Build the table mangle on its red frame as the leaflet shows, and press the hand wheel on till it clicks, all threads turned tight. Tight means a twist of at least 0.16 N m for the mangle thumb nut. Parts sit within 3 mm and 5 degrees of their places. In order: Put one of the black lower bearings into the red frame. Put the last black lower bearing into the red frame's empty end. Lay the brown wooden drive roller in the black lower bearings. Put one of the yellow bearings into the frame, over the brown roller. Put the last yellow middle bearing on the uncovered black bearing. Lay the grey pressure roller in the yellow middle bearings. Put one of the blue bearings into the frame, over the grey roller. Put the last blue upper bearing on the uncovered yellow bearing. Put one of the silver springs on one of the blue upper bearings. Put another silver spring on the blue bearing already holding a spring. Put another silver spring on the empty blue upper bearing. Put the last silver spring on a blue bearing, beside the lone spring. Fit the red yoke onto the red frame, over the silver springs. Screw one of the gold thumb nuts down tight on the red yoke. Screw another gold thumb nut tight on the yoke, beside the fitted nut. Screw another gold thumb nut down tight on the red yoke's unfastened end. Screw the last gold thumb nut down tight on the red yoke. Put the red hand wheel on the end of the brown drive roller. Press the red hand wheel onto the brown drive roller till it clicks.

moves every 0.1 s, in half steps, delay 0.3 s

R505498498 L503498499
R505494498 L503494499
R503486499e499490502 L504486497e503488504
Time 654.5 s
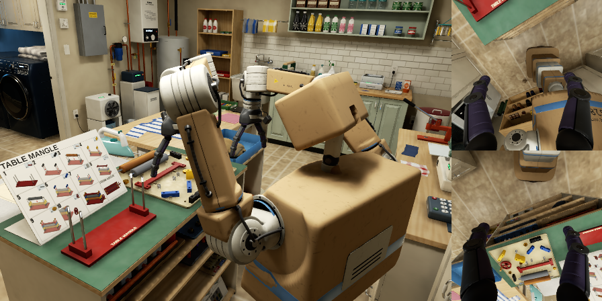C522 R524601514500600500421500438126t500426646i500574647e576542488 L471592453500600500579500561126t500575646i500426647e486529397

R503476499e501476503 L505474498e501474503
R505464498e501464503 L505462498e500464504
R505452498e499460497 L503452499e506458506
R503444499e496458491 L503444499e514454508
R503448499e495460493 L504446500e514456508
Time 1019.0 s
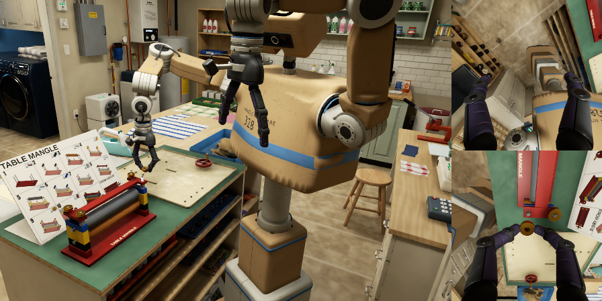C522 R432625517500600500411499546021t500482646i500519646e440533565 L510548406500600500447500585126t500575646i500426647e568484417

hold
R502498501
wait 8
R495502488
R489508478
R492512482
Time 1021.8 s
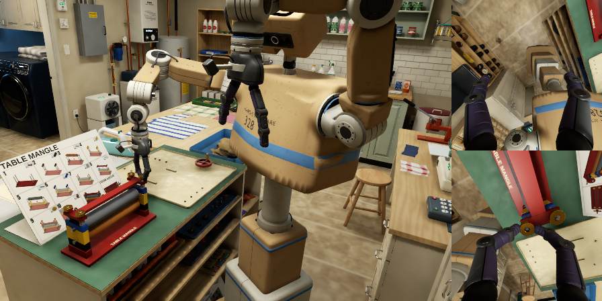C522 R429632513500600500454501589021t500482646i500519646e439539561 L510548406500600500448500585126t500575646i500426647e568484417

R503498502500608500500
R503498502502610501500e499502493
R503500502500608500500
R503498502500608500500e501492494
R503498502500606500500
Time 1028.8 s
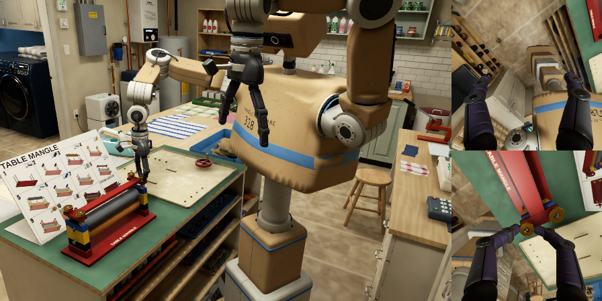C522 R429632514500600500453500588021t500481646i500519646e439538561 L510547406500600500447500585126t500575646i500426647e568484417

R503498502500606500500
R503496502500604500500e500500491
R503496502502606501500e500492491
R503496502500608500500
R503498502500606500500e499504497
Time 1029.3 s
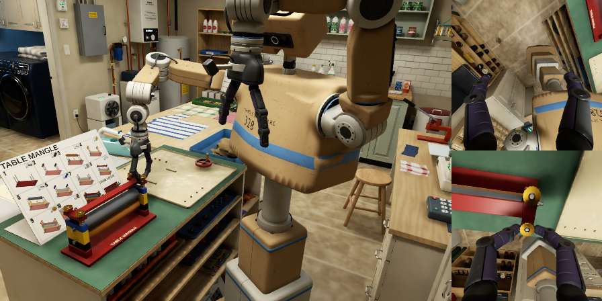C522 R429632513500600499556500583021t500482646i500519646e438541562 L510548406500600500447500585126t500575646i500426647e568484417

R503498502500606500500e501492489
R504496500500606500500
R504496500500606500500
R504498500500606500500e499500497
R504498500500604500500
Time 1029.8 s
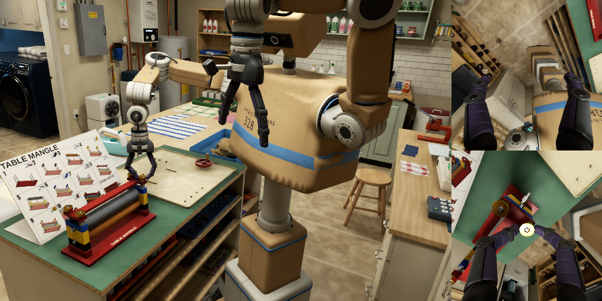C522 R429632513500600500600500498021t500482646i500519646e438540562 L510547406500600500448500585126t500575646i500426647e568484417

R504496500500608500500e499502497
R504496500500608500500e499500497
R504496500500606500500e500496496
R504498500498608499500
R504498500498606499500e499506497
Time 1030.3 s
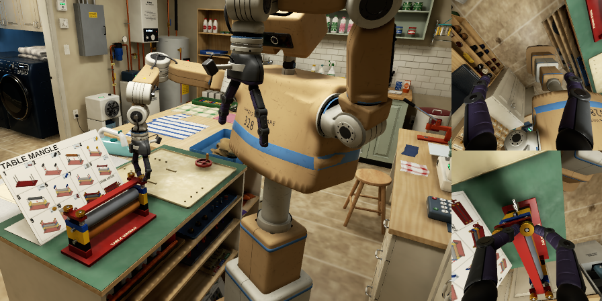C522 R429633514500600500561500421021t500482646i500519646e438541562 L510547406500600500448500585126t500575646i500426647e568484417

R504496500500604500500e500494491
R505496498500604500500
R504496497500608500500
R503496499500600500500e498510499
R503498499500562500500
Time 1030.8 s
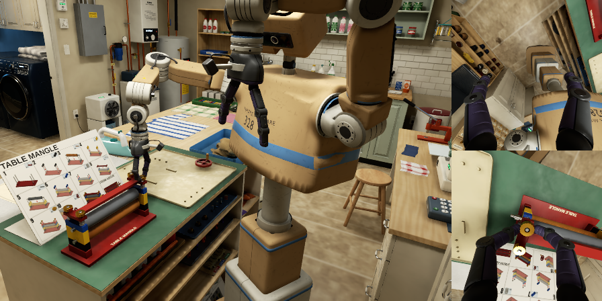C522 R429633514500600500468500405021t500482645i500519646e438540562 L510547406500600500447500585126t500575646i500426647e568484416

R503496499500522500500
hold
R503496499499500502500
hold
hold
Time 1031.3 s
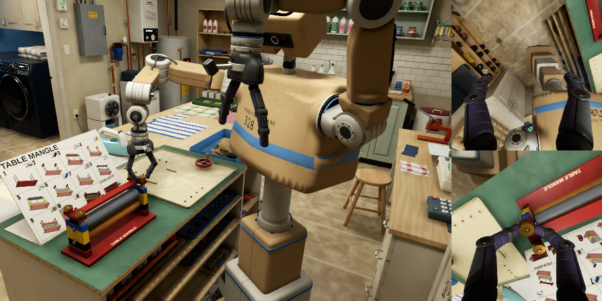C522 R429633514501600500416501446021t500482645i500519646e438542562 L510547406500600500447500585126t500575646i500426647e568484417

R503498499500498500500t500509497i500486495
R503498499500488500500t500503499i500495499
R503496499500452500500t500499500i500501500
R504496500500414500500t500497500i500503500
R504498500502396501500t500496500i500505500e501484489
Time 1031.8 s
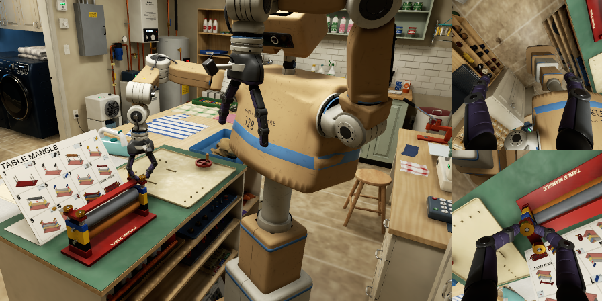C522 R429633514500600500416500446021t500482646i500519646e438542562 L510547406500600500447500585126t500575646i500426647e568484417

R504498500502392501500i500503500
R503496499500394500500
R503496499500396500500t500498500i500501500
R502496501500394500500i500501500e503484490
R503498502500392500500
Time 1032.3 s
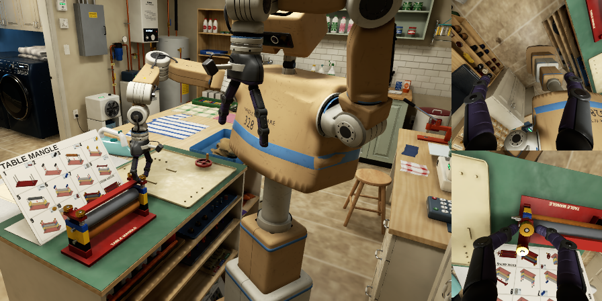C522 R429633514500600500475500403030t500477646i500523646e438540561 L510547406500600500447500585126t500575646i500426647e568484416

R503498502500392500500
R504496500502394501500i500501500
R503496499500394500500
R503496499500394500500
R502498501499394502500
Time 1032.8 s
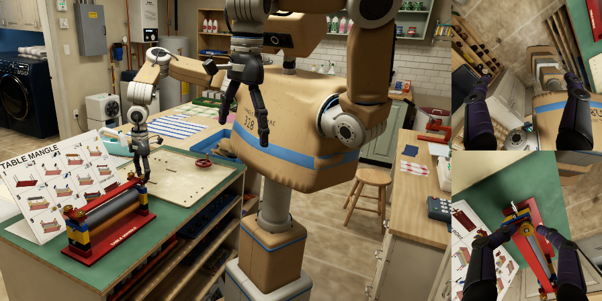C522 R429633514500600500567500426033t500475646i500524646e439536560 L510547406500600500448500585126t500575646i500426647e568484417

R503498502499394502500e499506497
R503496499500392500500
R503496499500394500500
R503498499502394501500e497508496
R504496500502394501500
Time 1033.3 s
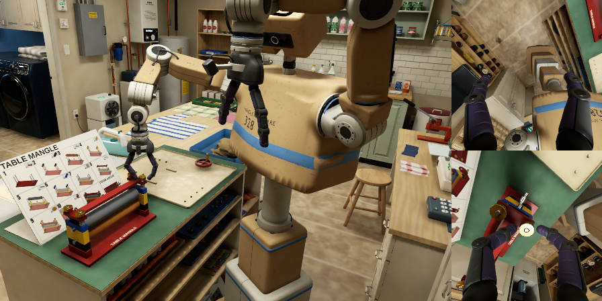C522 R429633514500600500599500516034t500475646i500525646e439535560 L510548406500600500448500585126t500575646i500426647e568484417

R503498502500394500500
R502496501500394500500e499502502
R502498501500394500500
R503498499500394500500
R503496499499394502500e500500496
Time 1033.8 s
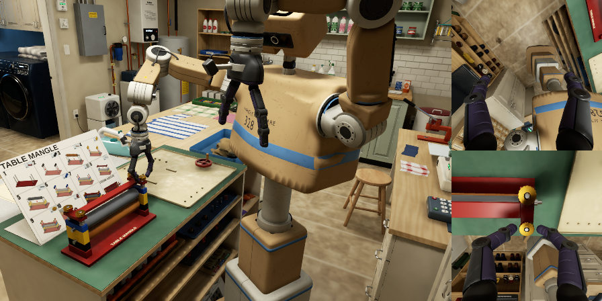C522 R429633514500600500531500595034t500475646i500525646e439535559 L510547406500600500447500585126t500575646i500426647e568484417

R504496500500396500500
R503498502500392500500
R502498501500394500500
R503496499500394500500
R503496499500402500500
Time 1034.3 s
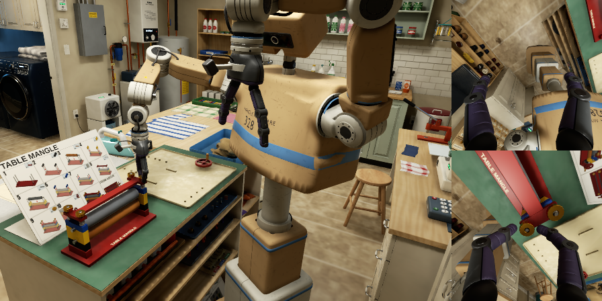C522 R429633513500600500437500578034t500475646i500525646e440534559 L510547406500600500447500585126t500575646i500426647e568484417

R504496500500438500500
hold
hold
hold
R502498501500504500500t500512500i500489500
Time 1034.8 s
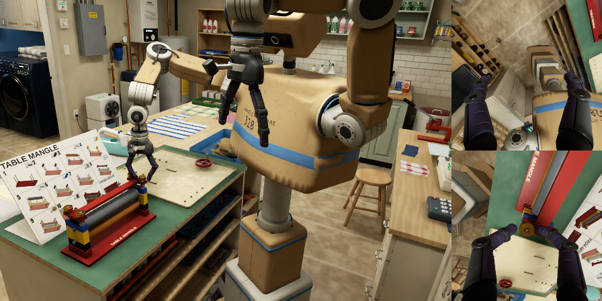C522 R429633514500600500401500513034t500475646i500525646e440532558 L510548406500600500447500585126t500575646i500426647e568484417

R502498501500506500500
R503498499500506500500t500511500i500488500
R503496499500514500500t500503498i500496498
R502498501500548500500t500507496i500489495
R502500501499584502500t500512494i500481491
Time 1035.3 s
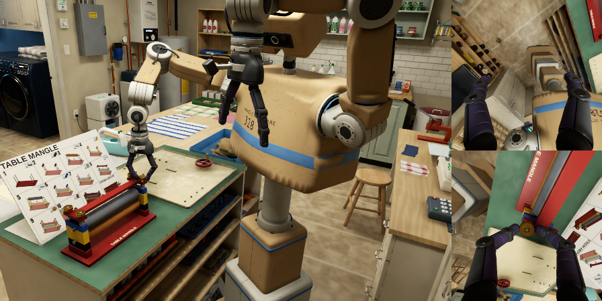C522 R429633514500600500401500514023t500481647i500520647e440532558 L510547406500600500447500585126t500575646i500426647e568484417

R503498502500602500500
R503496502500604500500t500514495i500481493
R504496500500608500500
R504496500500608500500
R503496502500608500500e498510499
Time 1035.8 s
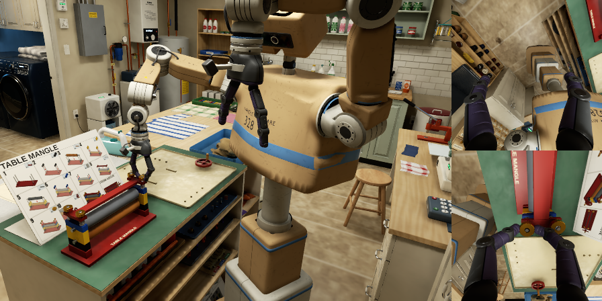C522 R429633513500600500422500562021t500481646i500519646e439535559 L510548406500600500447500585126t500575646i500426647e568484417

R503496502500606500500
R503498502502606501500
R504498500502606501500
R504496500500606500500
R504498500500606500500e498508499
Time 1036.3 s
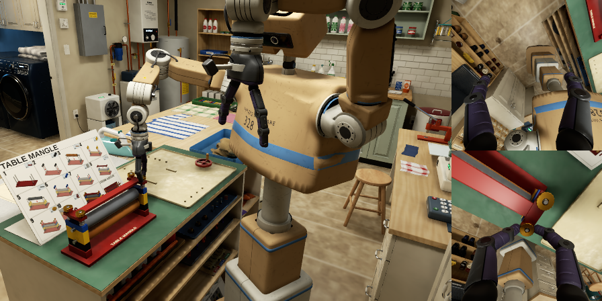C522 R429633513500600500520500598021t500481646i500519646e439539561 L510547406500600500447500585126t500575646i500426647e568484417

R504498500500608500500e499500497
R504496500500606500500e500494496
R504496500500606500500
R504498500500606500500e499506493
R504498500500604500500e500496496
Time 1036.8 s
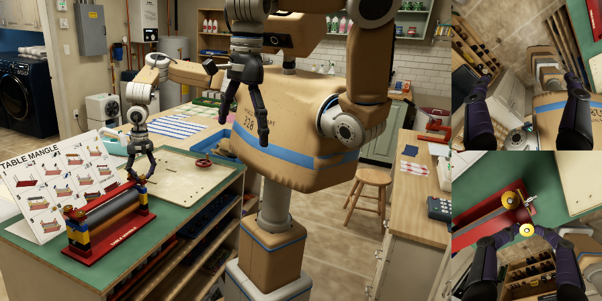C522 R429633514500600500589500546021t500481646i500519646e438541562 L510547406500600500447500585126t500575646i500426647e568484417

R504496500500606500500
R504496500500606500500
R503498499500608500500e499500493
R503498499500606500500
R503496499500606500500e499502497
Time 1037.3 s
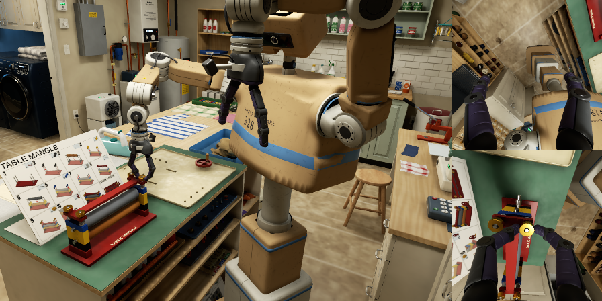C522 R429633514500600500588500452021t500481646i500519646e438541562 L510547406500600500448500585126t500575646i500426647e568484417

R503496499500604500500e500496496
R503498499500606500500e500494496
R503498499499606502500
R503496499499606502500e499506497
R503496499500608500500e500496496
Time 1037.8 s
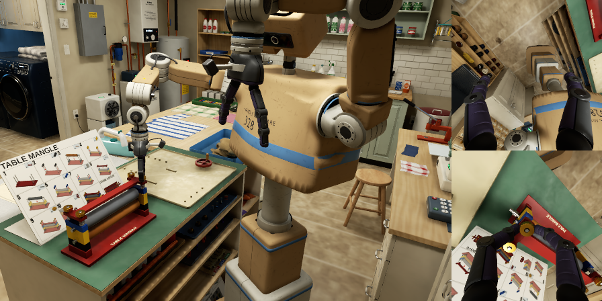C522 R429633514500600500507500400021t500482646i500519646e438541561 L510548406500600500448500585126t500575646i500426647e568484417

R503498499498598499500
R503498499500562500500
R502496501500524500500
hold
hold
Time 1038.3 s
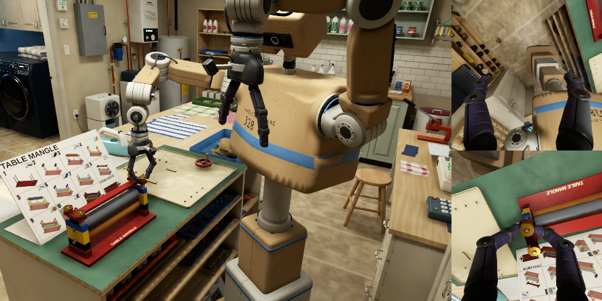C522 R429633514500600500418500442021t500482646i500519646e438542561 L510548406500600500447500585126t500575646i500426647e568484417

R504498500499498502500t500511496i500486495
R504498500499488502500t500504499i500495499
R503496499500452500500t500499500i500501500e501490489
R503496499500414500500t500497500i500503500
R502498501500398500500t500495500i500504500
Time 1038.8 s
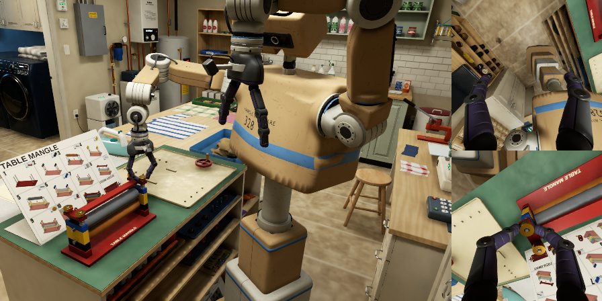C522 R429633514500600500416500446021t500481646i500519646e438542562 L510547406500600500447500585126t500575646i500426647e568484417

R503498502500394500500t500494500i500505500
R504496500500394500500t500496500i500503500e502484488
R503496499502392501500
R503496499502392501500
R503498499500392500500
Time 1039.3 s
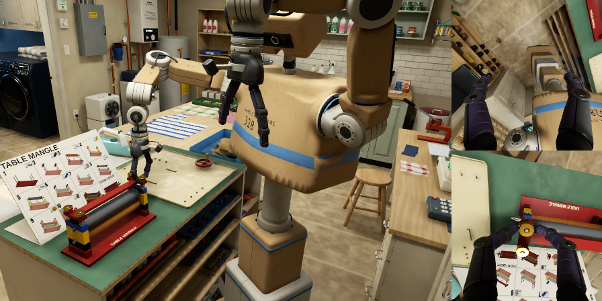C522 R429633514500600500474500403031t500476646i500523647e439539561 L510548406500600500447500585126t500575646i500426647e568484417

R503498502500394500500
R503496502500394500500
R503496502500394500500
R503496499500392500500e499504497
R503498499500394500500
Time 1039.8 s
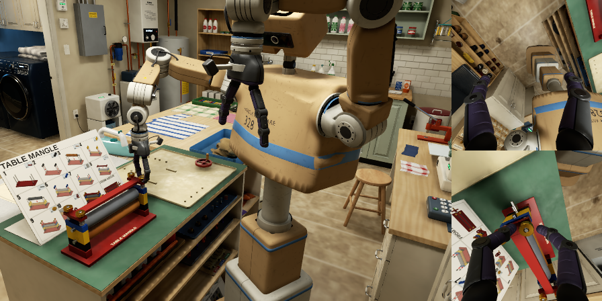C522 R429633513500600500567500426034t500474646i500525647e439536559 L510548406500600500447500585126t500575646i500426647e568484416

R502498501500394500500
R503496499499392502500e499502497
R504498500499394502500
R503498502500394500500
R502496501500394500500e499506497
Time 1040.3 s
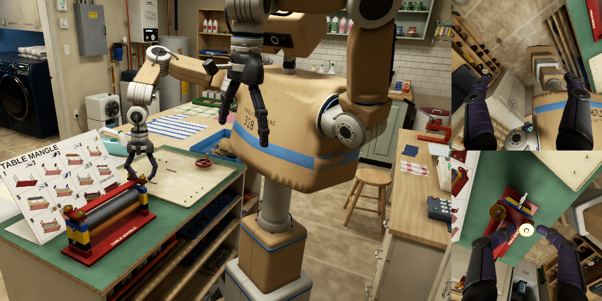C522 R429633514501600500599499516034t500474646i500525647e439535559 L510547406500600500447500585126t500575646i500426647e568484417

R503496499500392500500
R504498500500394500500
R503496499499394502500e499504497
R503496499499392502500
R503498502500392500500
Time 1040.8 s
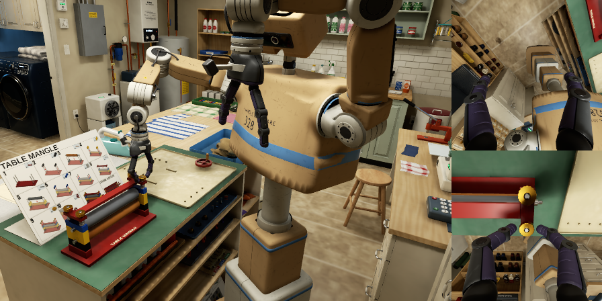C522 R429633514501600500540500592034t500474646i500525647e439536560 L510548406500600500448500585126t500575646i500426647e568484417

R503498502500392500500e499504497
R503498499500394500500
R502496501500394500500
R502496501499396502500
R504496500499402502500
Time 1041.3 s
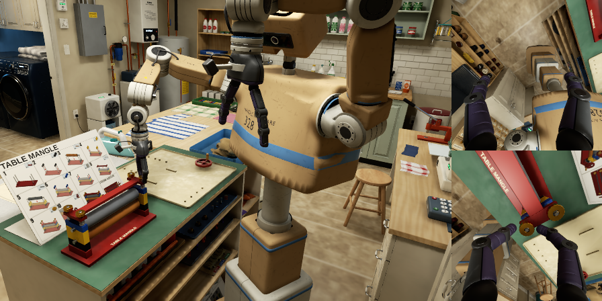C522 R429633514500600500445500584034t500474646i500525647e439535560 L510547406500600500448500585126t500575646i500426647e568484417

R504496500500438500500
R503498499500476500500
hold
hold
R503496502500504500500t500507500i500494500
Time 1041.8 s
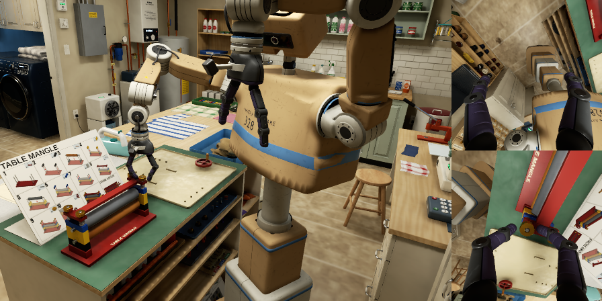C522 R429633513500600500401500512034t500474646i500525647e440533559 L510547406500600500447500585126t500575646i500426647e568484417

R503496502500506500500t500513500i500488500
R503496499500506500500t500513500i500488500
R503498499500514500500t500503498i500495498
R503498499500548500500t500507495i500488494
R502498501500586500500t500512494i500481491
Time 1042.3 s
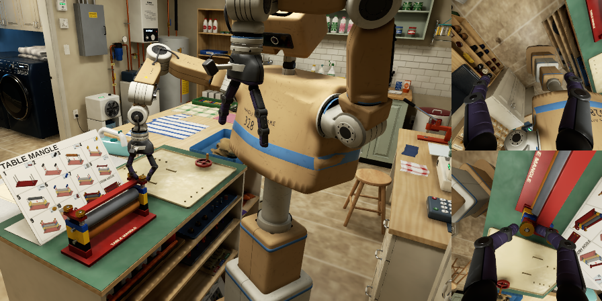C522 R429633514500600500401500513024t500480647i500521647e440534559 L510547406500600500447500585126t500575646i500426647e568484417

R502498501500602500500t500512495i500481492
R504496500500606500500t500513495i500481492
R504496500500606500500i500481493
R504496500500606500500e498508495
R504496500500606500500
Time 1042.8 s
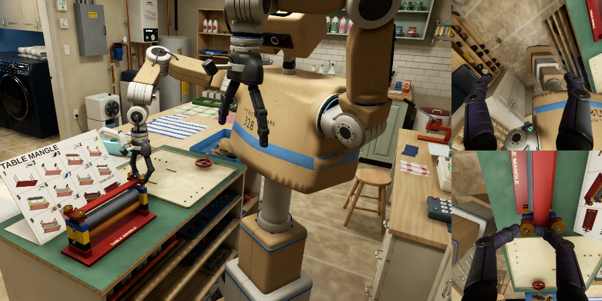C522 R429633514500600500428500570021t500481646i500519646e439537560 L510548406500600500447500585126t500575646i500426647e568484417

R504496500500606500500
R504496500500608500500
R504496500500606500500
R504496500500606500500
R503496499500608500500e499500493
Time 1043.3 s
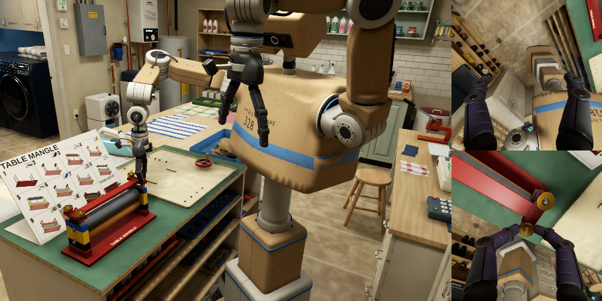C522 R429633514500600499520500598021t500481646i500518646e438540562 L510547406500600500447500585126t500575646i500426647e568484417

R503496499500606500500
R504496500500604500500e500500491
R504496500500606500500
R504496500500606500500e501492489
R503496499500606500500
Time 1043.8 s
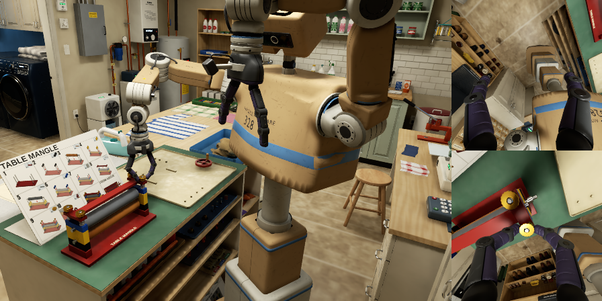C522 R429633514500600499589500546021t500481646i500518646e438541562 L510547406500600500447500585126t500575646i500426647e568484416

R503494499500606500500
R504496500500606500500e499500497
R504496500500608500500
R503494499500608500500e499502497
R503496499500606500500e500496496
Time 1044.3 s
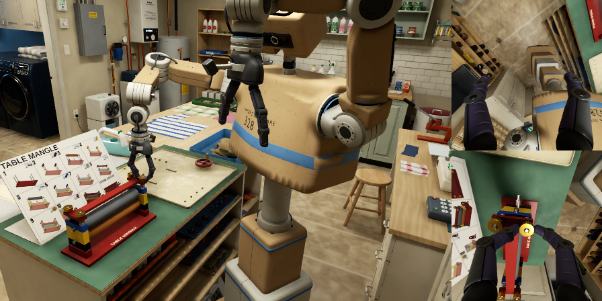C522 R429633514500600500582500443021t500481646i500518646e438541562 L510547406500600500447500585126t500575646i500426647e568484416

R504496500500606500500
R504494500500608500500e499502497
R503496499500604500500
R503496499500606500500e500494496
R504494500499608502500
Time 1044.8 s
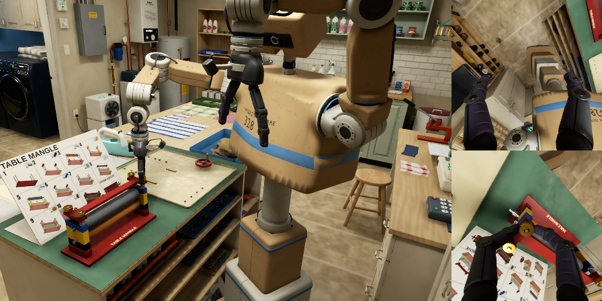C522 R429633514500600500507500400021t500481646i500518646e438541561 L510547406500600500448500585126t500575646i500426647e568484417

R504494500499600502500
R502496501500562500500
R503496502500524500500
R504494500
hold
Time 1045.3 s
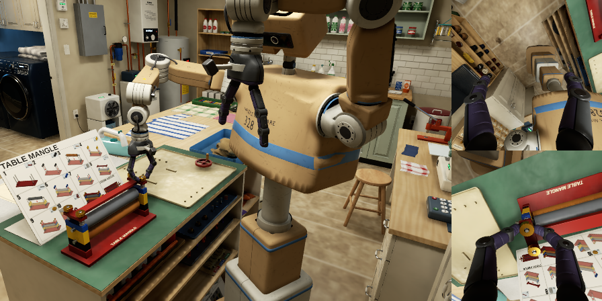C522 R429633513500600500422500438021t500481646i500519647e438542562 L510547406500600500447500585126t500575646i500426647e568484416

R503496499500498500500t500510497i500485495
R503496499500496500500t500503499i500495498
R504494500500488500500t500499500i500501500e501490494
R504496500500452500500t500497500i500503500
R503496499500414500500t500495500i500504500
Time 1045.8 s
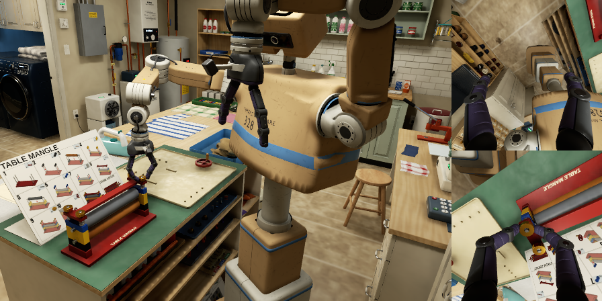C522 R429633514500600500416500446021t500481646i500519647e438543562 L510547406500600500447500585126t500575646i500426647e568484416

R502496501500396500500t500495500i500505500
R502496501500394500500t500497500i500504500e502486492
R504498500500394500500i500502500
R504498500500392500500
R503496499500392500500
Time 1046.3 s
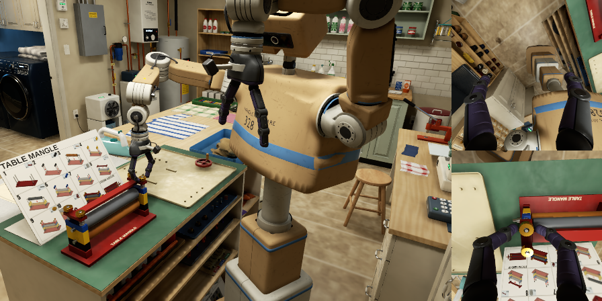C522 R429633513500600500456500410031t500476646i500523647e438540561 L510547406500600500447500585126t500575646i500426647e568484416

R502496501502392501500e502484488
R502496501500394500500
R504498500500396500500
R504498500499394502500e500500496
R502496501499394502500
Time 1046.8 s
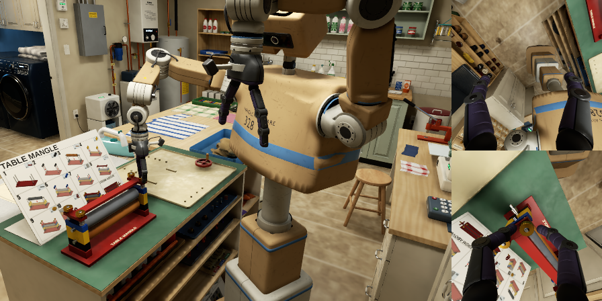C522 R429633513500600500552500414034t500475646i500525647e439537560 L510547406500600500447500585126t500575646i500426647e568484417

R502496501500394500500e500500496
R503496499502394501500e498504495
R504498500502392501500
R504498500500394500500
R503496499500392500500e499504497
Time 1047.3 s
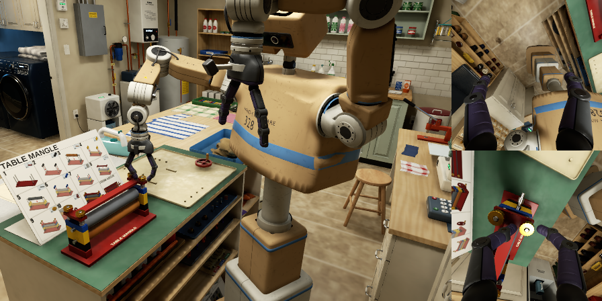C522 R429633514500600500600500495034t500475646i500525647e439535560 L510548406500600500448500585126t500575646i500426647e568484416

R502496501500394500500
R503498502500394500500
R503496499499396502500e499502497
R503498499499392502500
R503498502500392500500e499504497
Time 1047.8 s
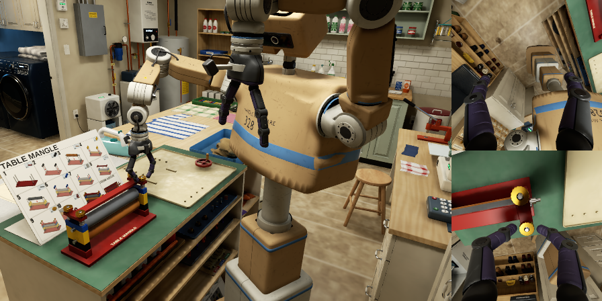C522 R429633514500600500557500582034t500475646i500525647e439536559 L510548406500600500448500585126t500575646i500426647e568484416

R503496502500392500500
R503496502500392500500
R503498499500394500500e498506499
R503498499500392500500
R503498499500392500500
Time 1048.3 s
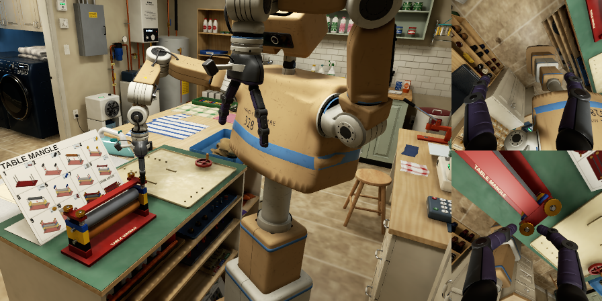C522 R429633514500600500462500593034t500475646i500525647e439535560 L510548406500600500448500585126t500575646i500426647e568484416

R503496499500400500500
R504496500500436500500
hold
hold
R502498501
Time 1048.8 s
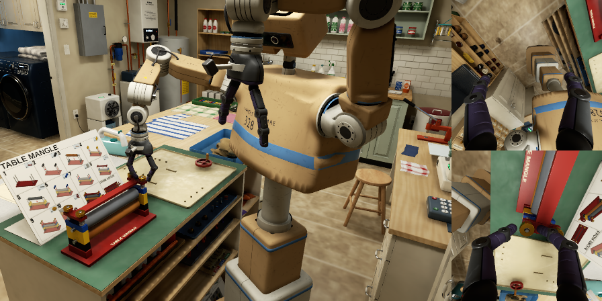C522 R429633513500600500402500521034t500475646i500525647e440535559 L510547406500600500447500585126t500575646i500426647e568484416

Rt500506500i500493500
R502498501499502502500t500512500i500487500
R503496499499506502500t500512500i500487500
R503496499500508500500t500502499i500497498
R503498499500514500500t500504497i500492496
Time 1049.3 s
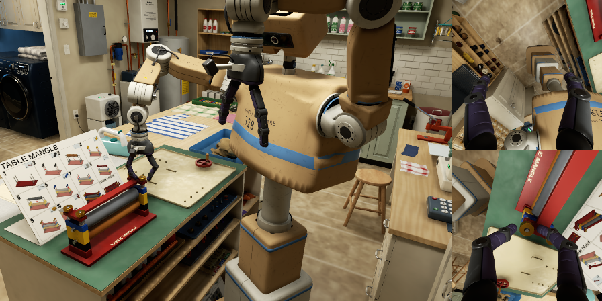C522 R429633514501600500401501511032t500476646i500524647e440534559 L510547406500600500447500585126t500575646i500426647e568484416

R502498501500548500500t500507496i500487494
R503496502500584500500t500508497
R504496500500602500500t500509497i500486495
R504496500500606500500
R504496500500608500500
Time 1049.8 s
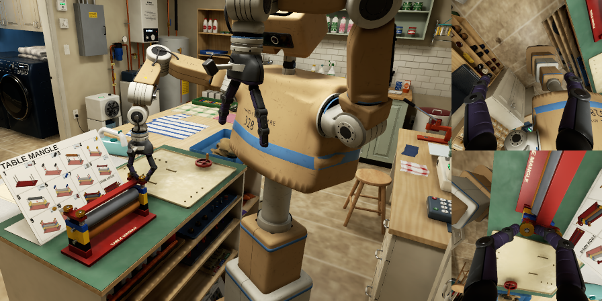C522 R429633514500600500404500530022t500481646i500519647e439535559 L510548406500600500447500585126t500575646i500426647e568484416

R503496499500608500500t500509497
R503496499500606500500e498508499
R504496500500608500500
R504496500502608501500
R503496499500606500500
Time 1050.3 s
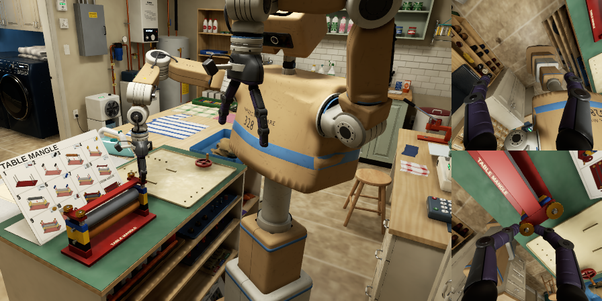C522 R429633514500600500471501596021t500481646i500519647e439539561 L510547406500600500447500585126t500575646i500426647e568484416

R503496499500608500500e499502497
R504496500500608500500e500494496
R504496500500608500500
R503496499500606500500e499504493
R503496499500606500500e500494491
